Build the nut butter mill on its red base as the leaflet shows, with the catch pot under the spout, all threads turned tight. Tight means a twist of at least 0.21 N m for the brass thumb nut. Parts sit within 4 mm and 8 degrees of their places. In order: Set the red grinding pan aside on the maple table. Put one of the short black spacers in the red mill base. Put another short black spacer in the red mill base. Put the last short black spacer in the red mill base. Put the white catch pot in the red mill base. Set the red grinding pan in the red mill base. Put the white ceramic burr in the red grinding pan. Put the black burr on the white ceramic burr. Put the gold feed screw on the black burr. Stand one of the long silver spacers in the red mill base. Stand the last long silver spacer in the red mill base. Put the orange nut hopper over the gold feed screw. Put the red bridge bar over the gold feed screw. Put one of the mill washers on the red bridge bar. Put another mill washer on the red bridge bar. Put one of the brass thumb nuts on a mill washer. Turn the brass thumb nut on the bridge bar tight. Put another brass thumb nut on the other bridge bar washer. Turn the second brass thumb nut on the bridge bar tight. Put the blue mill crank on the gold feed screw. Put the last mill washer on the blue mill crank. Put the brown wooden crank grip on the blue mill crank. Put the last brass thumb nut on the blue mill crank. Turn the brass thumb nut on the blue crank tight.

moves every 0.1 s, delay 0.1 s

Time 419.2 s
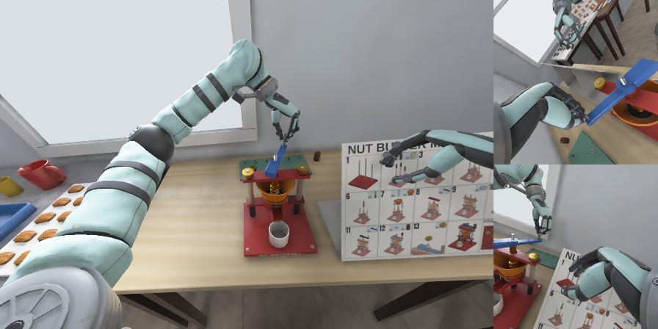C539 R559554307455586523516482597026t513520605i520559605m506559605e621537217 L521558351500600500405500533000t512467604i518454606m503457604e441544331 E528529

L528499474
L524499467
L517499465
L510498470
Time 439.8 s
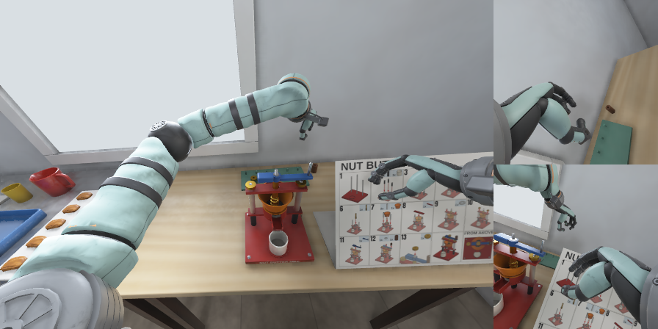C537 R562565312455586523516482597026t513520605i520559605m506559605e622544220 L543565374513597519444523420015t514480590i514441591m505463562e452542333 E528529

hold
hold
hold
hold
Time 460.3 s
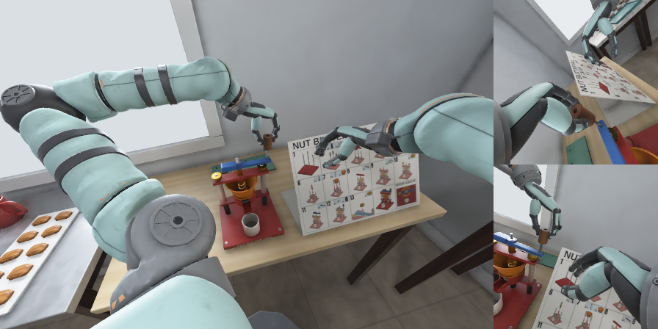C539 R537564330451586514497483598026t513520605i520559605m506559605e587548235 L505560351508600499407507464017t513477604i518446606m504448605e411517318 E555535

hold
L499505497
L499512496501500500500
L499515495
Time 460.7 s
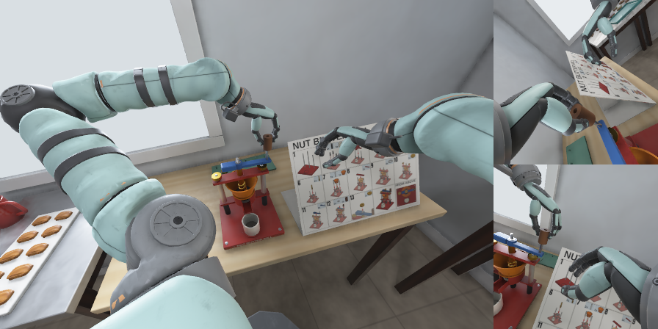C539 R537564330451586514497483598026t513520605i520559605m506559605e587548235 L505561351508600500407507464017t513477604i518446606m504448605e411517318 E555535

L499516495501500501500
L499513496
L499508497
L499504498
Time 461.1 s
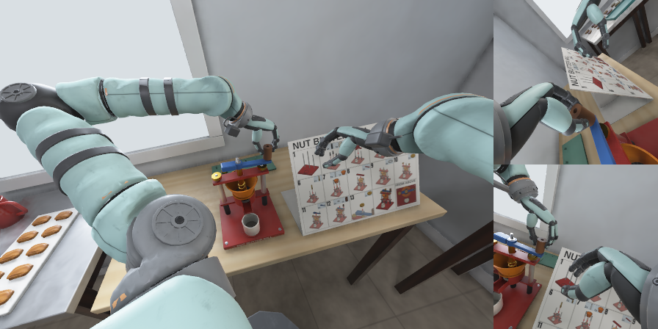C539 R537564330451586514497483598026t513520605i520559605m506559605e587548235 L505568350507600501407507464017t513477604i518446606m504448605e411517318 E555535

hold
hold
L500498498
Lt503489497i499511496
Lt501496499i500504499m500501500
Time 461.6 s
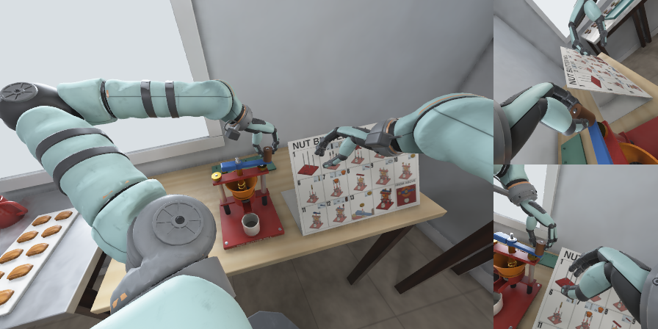C539 R537564330451586514497483598026t513520605i520559605m506559605e587548235 L505569350507600501407507464017t513477604i518446606m504448605e411517318 E555535

Lt500501500i500499500m500499500
Li500499500m500498500
Lt500501500i500498500m500497500
Lt500502500i500498500m500497500
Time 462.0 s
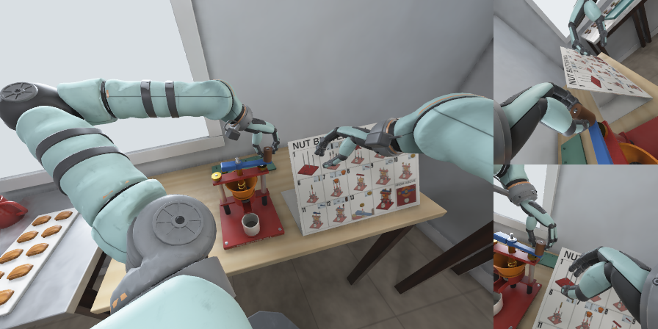C539 R537564330451586514497483598026t513520605i520559605m506559605e587548235 L505569350507600501407507464021t513478604i518444606m504446605e411517318 E555535

Lt500506500i500494500m500493500
Lt500510500i500491499m500490500
Lt500507500m500491500
hold
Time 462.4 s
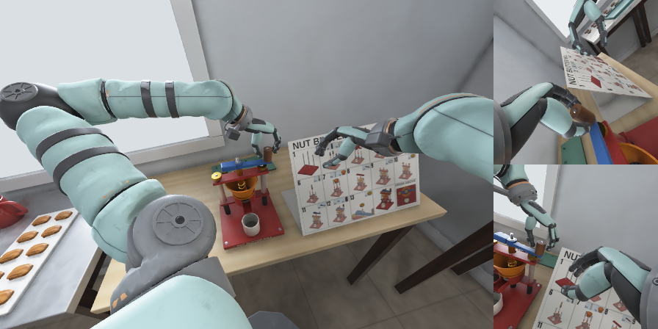C539 R537564330451586514497483598026t513520605i520559605m506559605e587548235 L505569350507600501407507464035t513485604i518437605m504438605e411517318 E555535

Li500499500
hold
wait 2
L499489499
L498480500500499500500
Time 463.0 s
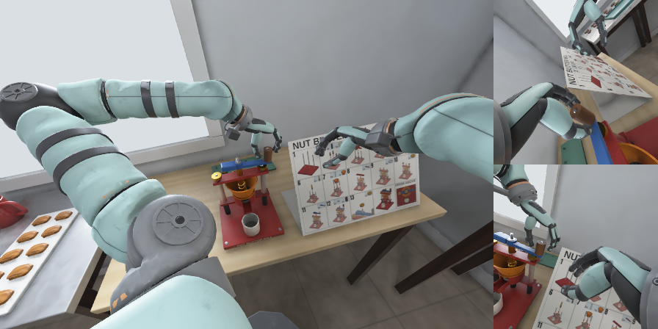C539 R537564330451586514497483598026t513520605i520559605m506559605e587548235 L505569350507600501407507464040t513487604i518434605m504434605e411517318 E555535

L492474506500496500500
L485472514500492501500e496500493
L477474522500488502500e496499492
L471478529499486502500
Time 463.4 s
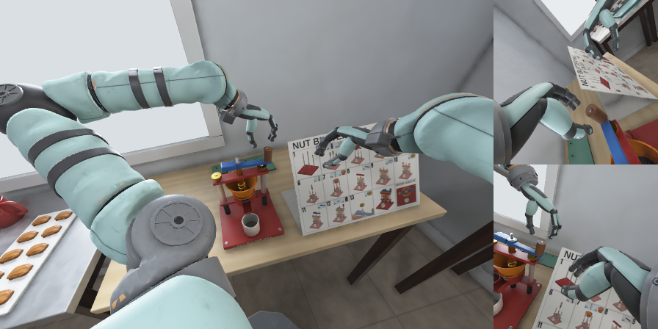C539 R537564330451586514497483598026t513520605i520559605m506559605e587548235 L501559353506600501409506458040t513487604i518434605m504434605e409516315 E555535

L468481533499485502500e497499494
L467486533500484503500e498503499
L469496530500485503500
L474504526500487503500
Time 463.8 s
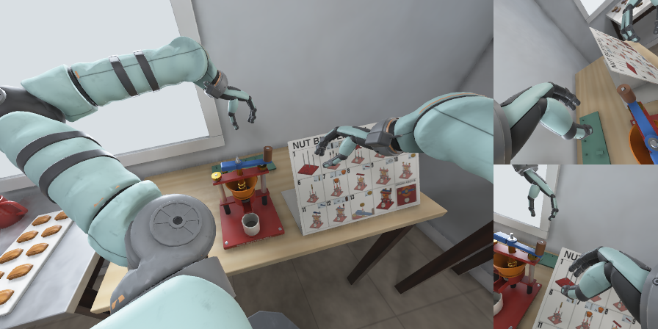C539 R537564330451586514497483598026t513520605i520559605m506559605e587548235 L488552368503600500421503439040t513487604i518434605m504434605e408516312 E555535

L481508518500490502500
L488508510500494501500
L494504504
hold
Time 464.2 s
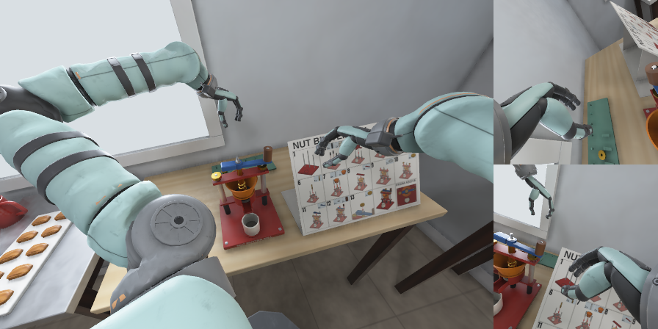C539 R537564330451586514497483598026t513520605i520559605m506559605e587548235 L479555377501600499430500428040t513487604i518434605m504434605e408515311 E555535

hold
L500499498
hold
R500498498 L501498498
R501498497 L502498499 B500500501
